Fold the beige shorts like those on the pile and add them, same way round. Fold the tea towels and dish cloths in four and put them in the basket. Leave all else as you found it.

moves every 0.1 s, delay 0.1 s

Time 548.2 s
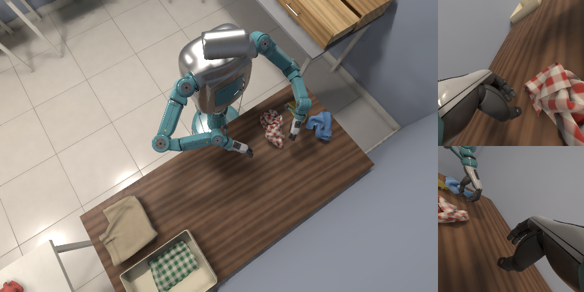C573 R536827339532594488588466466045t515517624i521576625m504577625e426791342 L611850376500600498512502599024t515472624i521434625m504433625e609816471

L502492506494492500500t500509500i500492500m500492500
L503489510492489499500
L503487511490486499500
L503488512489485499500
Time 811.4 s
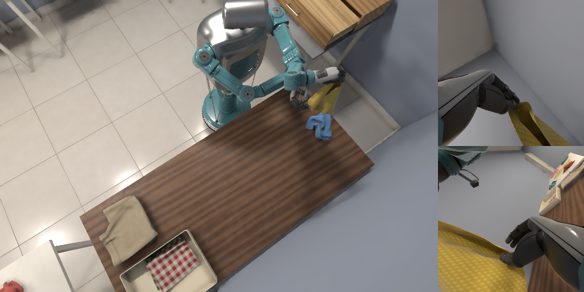C573 R616781393570478432430500429022t515529624i521565625m504566626e536799418 L631727394581558513443582491000t513458624i521452625m504449625e595759444

R501500501t500504500i500495500m500494500
R502500501t500504500i500494500m500494500
Rt500504500i500494500m500494500
R502500500t500505500i500494500m500494500
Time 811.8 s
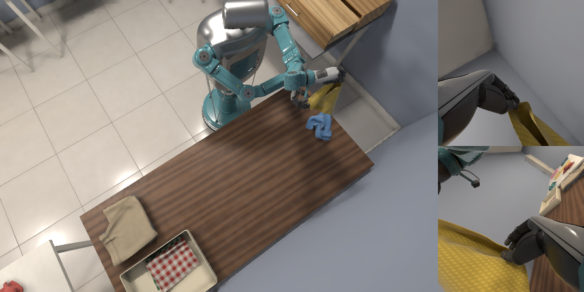C573 R616781394569477431429500429011t516534624i521560626m504559626e537799419 L631727394581557513443582491000t513458624i521452625m504449625e595759444

R502500500t499505500i500494500m500494500
Rt499505500i500494500m500494500
R501499500t500505500i500494499m500494499
R501500500t500506500i500493498m500495499
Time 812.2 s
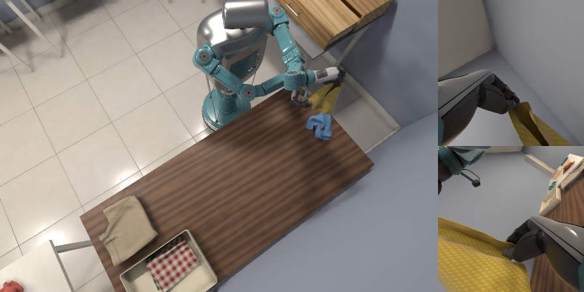C573 R617781394569477431429500429000t515538625i521553626m504552626e537799419 L631727394581558513443582491000t513458624i521452625m504449625e595759444

Rt500508499
Rt501510497i499493498m500497498
Rt502523491i498485494m500492496
Rt504533483i497477489m501488493
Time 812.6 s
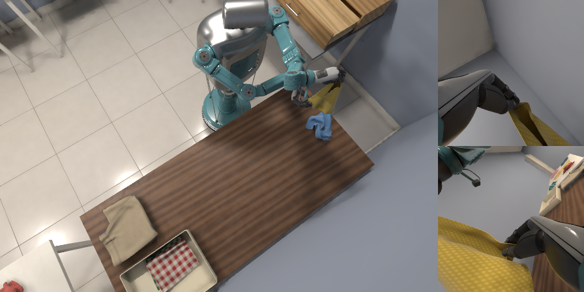C573 R617781394569477431429500429000t515539626i522552626m504550626e538798419 L631727394581558513443582491000t513458624i521452625m504449625e595759444

Rt504537481i496476488m501487493
hold
hold
hold
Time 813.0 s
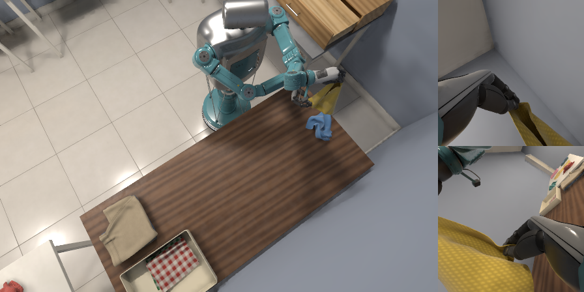C573 R617781394569477431429500429000t514540625i521550625m505547625e538799419 L631727394581558513443582491000t513458624i521452625m504449625e595759444

R500500500
Rt506534483
hold
hold
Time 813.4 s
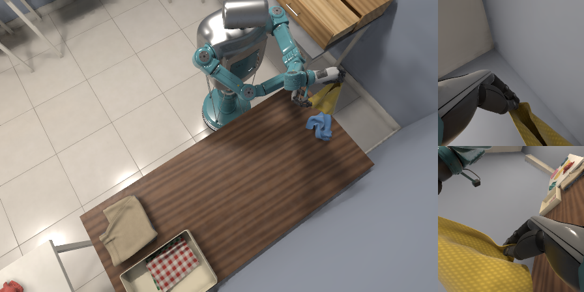C573 R617781394569477431429500429000t513541625i521550625m505549626e538798419 L631727394581558513443582491000t513458624i521452625m504449625e595759444

hold
hold
hold
hold
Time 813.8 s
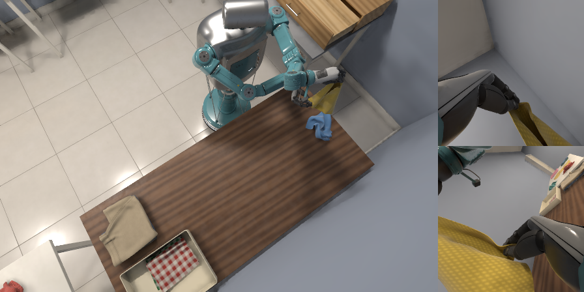C573 R617781394569477431429500429000t513541625i521550625m505549626e538798419 L631727394581558513443582491000t513458624i521452625m504449625e595759444

hold
hold
hold
hold
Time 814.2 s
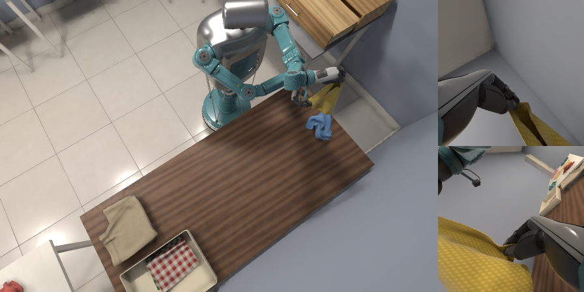C573 R617781394569477431429500429000t513541625i521550625m505549626e538798419 L631727394581558513443582490000t513458624i521452625m504449625e595759444

hold
hold
hold
hold
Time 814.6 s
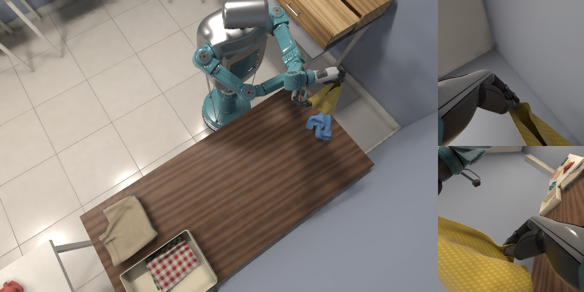C573 R617781394569477431429500429000t513541625i521550625m505549626e538798419 L631727394581558513443582491000t513458624i521452625m504449625e595759444

hold
hold
hold
hold
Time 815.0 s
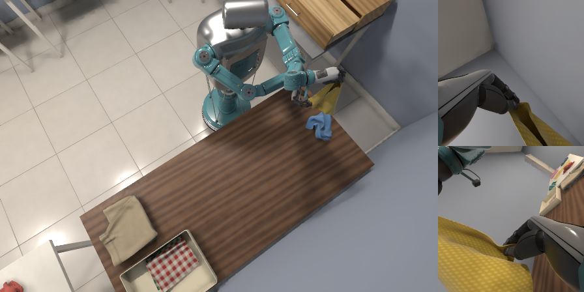C573 R617781394569477431429500429000t513541625i521550625m505549626e538798419 L631727394581558513443582491000t513458624i521452625m504449625e595759444

hold
hold
hold
hold
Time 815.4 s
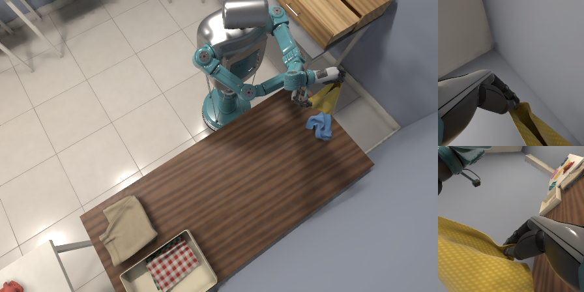C573 R617781394569477431429500429000t513541625i521550625m505549626e538798419 L631727394581558513443582491000t513458624i521452625m504449625e595759444

hold
hold
hold
hold
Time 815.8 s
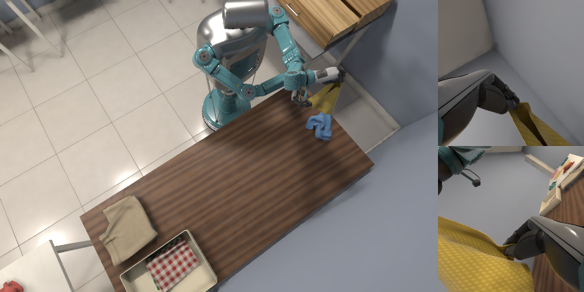C573 R617781394569477431429500429000t513541625i521550625m505549626e538798419 L631727394581558513443582491000t513458624i521452625m504449625e595759444

hold
R497500499498500498500 L501499500499501504500
R495500497495500495500 L501499501499503508500
R493501495493499492500 L501499501499505510500e498497500
R493500495492496491500 L502499501499507511500
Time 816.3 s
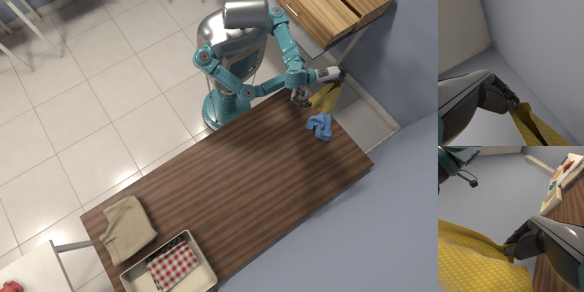C573 R616780393568473432429500429000t513541625i521550625m505549626e537799419 L631727394578562511439578491000t513458624i521452625m504449625e594758444

R494499496494491493500 L502499501500509508500
R495499496497487496500 L501499502500512504500
R496499496498485498500e479503474 L501500502500513501500e518513504
R496498496498484498500e478501474 L501500502500513501500e521509506
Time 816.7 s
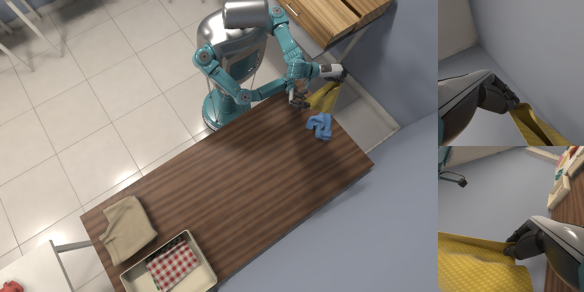C573 R614780392572461443438501422000t513541625i521550625m505549626e531802412 L631727394571570501430571500000t513458624i521452625m504449625e596760444

R496497496498484498500e478501475 L501500502500513501500
R495497496499484498500e477501477 L500500502500514501500e519507507
R493496495499485499500e476499477 L500500502499514500500e522507509
R492495494499485500500e474496477 L500500503499514497500e524508511
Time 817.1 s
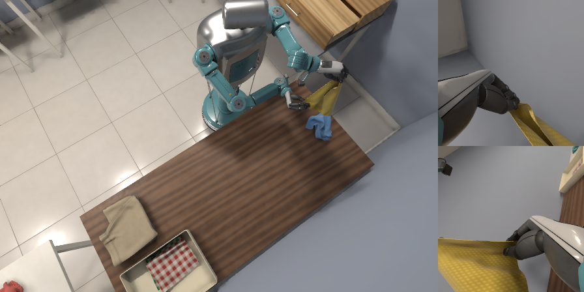C573 R612779391582458462458500409000t513541625i521550625m505549626e522803402 L631727394569571486430570514000t513458624i521453625m504449625e605764447

R490495493500486501500e471495476 L500502502498514495500e524511512
R487494491501486502500e469493476 L499502502498515495500e525512513
R485494490500486502500t506534483e466491476 L499503502497515495500m501512494
R484493490500486501500 L498503503497514495500
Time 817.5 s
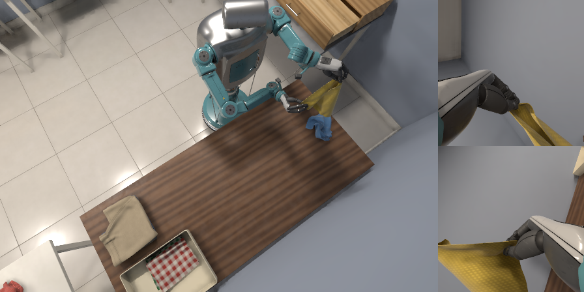C573 R608777388589459480478500403000t513541625i521550625m505549626e510801392 L631727395569566470439575526000t513458624i521453624m504449625e615768452

R484493490500486502500 L498503503498514495500
R484493490500485502500 L499503504498514496500
R484493490500485503500 L498504504499514499500
R484493490500484503500 L498505503501513502500
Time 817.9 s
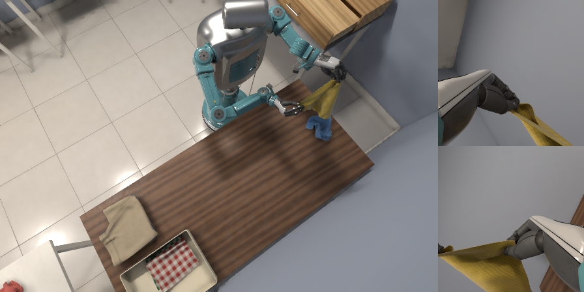C573 R602774385592461499498500400000t513542625i521550625m505549626e495796383 L630728395565560454451580535000t512459624i521454624m504449625e621775456

R484493490499484503500 L497506503502512503500e508507507
R484494490499484503500 L496507503502512504500e512504510
R484493491499484503500 L496508503502512504500e513503512
R484493491499484503500 L496508503502512504500e510506510
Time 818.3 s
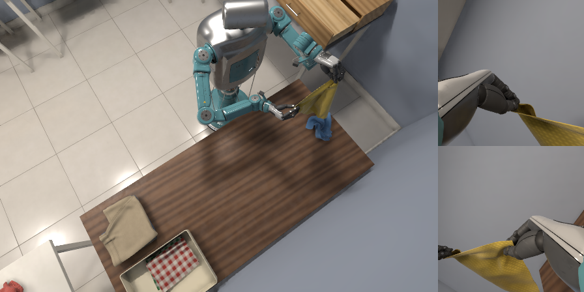C573 R595771382592465520521500402000t513542625i521550625m505549626e479789378 L628731396553563444455577545000t512458624i521454624m504449626e625779460

R483493491499484504500 L496509503502511504500
R483493490498485505500 L495510502502510505500
R483492490496486506500 L495511502502508506500e505506507
R483491491495486507500 L495512502502506506500e509502509
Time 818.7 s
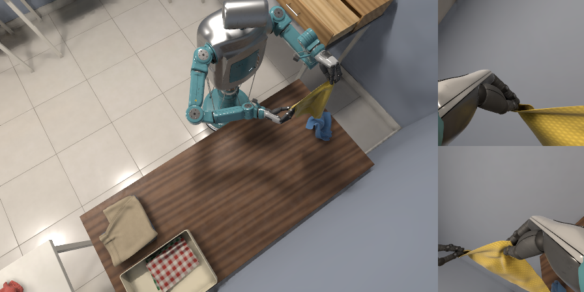C573 R589768379587470539540500409000t513542624i521550625m505549627e466784378 L626734397541567439459574553000t512458624i521454624m503449626e627782463

R484491491495486508500 L495514502502505506500e506504507
R485493489495487508500 L494514501503505506500
R485494489495487508500e504532510 L494513501503505506500
R486494491495488507500 L495512502503505506500
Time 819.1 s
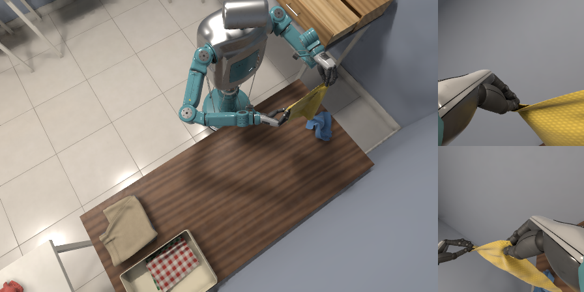C573 R581765376579484559560499420000t513543624i522550626m505550627e460788380 L623741398528573438457568560000t512458624i521454624m503449626e629784465

R489493495492492508500 L496512502502504505500
R491493497489497509500 L496511502502503505500
R490493497487500509500 L496510502502502505500
R490493497487501509500 L496509502502502504500
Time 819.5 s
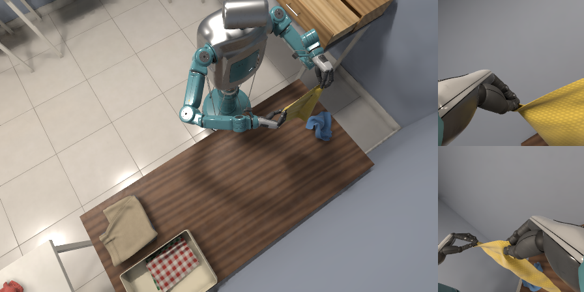C573 R576763374572500569569499428000t514543624i522550626m505550627e460789380 L620746398519577439456562564000t512458624i521454624m503449626e628788466

R492493498487501510500 L496509501502502504500
R493493498487501510500 L497509502502501504500
R492493498487501510500 L497509502502501505500e501504502
R493494499487501510500 L496509502502502505500e504502505
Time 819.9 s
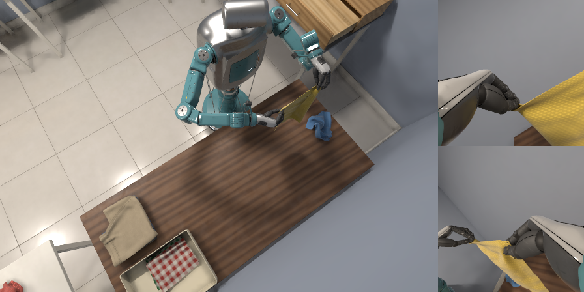C573 R573761373572523566568495427000t514543624i522550626m505550627e457780379 L618750399512579440454558567000t512458624i521454624m503449626e627790466

R494494499487501510500 L497509502502502504500e505501506
R494494499486501510500 L498508502502502504500e504501505
R494495499487501510500 L498508502502502504500e502503503
R495495499487501510500 L498507501502502505500
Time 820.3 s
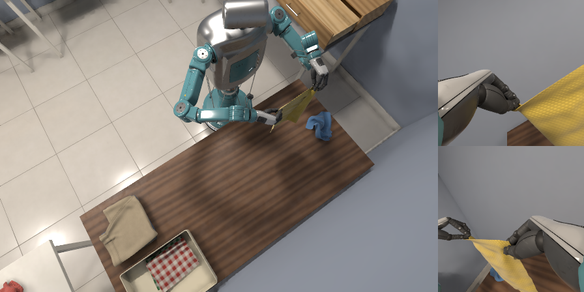C573 R570759372568545558568491427000t514543624i522550626m505550627e457772378 L615754399505581442452553570000t512458624i521454624m503449626e628791468

R497495500487501510500 L498507502503501505500
R497495501487501509500 L499506502503501504500
R498496502489501508500 L500505502502501503500
R499497501491500506500 L500504501501501503500
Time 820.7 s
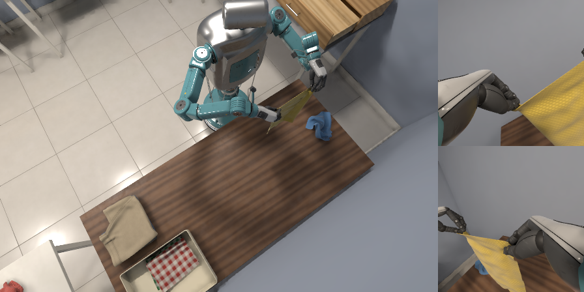C573 R569758372562561549568488428000t514543624i522550626m506550626e458766377 L614757400499583445450548572000t512458624i521454624m503449626e628793468

R500499500495500503500
hold
hold
hold
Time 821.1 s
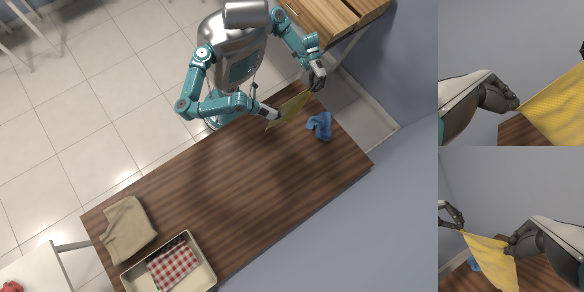C573 R568758372558570542568486428000t514543624i522550626m506549626e460764377 L613758400495584445450545574000t512458624i521454624m503449626e627794468

hold
hold
hold
hold
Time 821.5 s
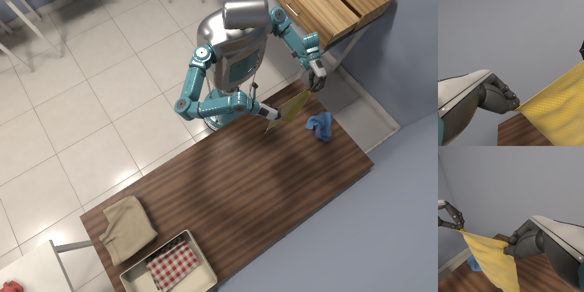C573 R568758372558570542568486428000t514543624i522550626m506549626e460764377 L613758400495584446450545574000t512458624i521454624m503449626e627794468

R499495501497500502500 L500505500499501503500
R499490502495500503500 L498511499497502507500
R500485503493500505500 L496516498496503511500
R500484504492501506500e508480500 L494519496495504513500e495526514
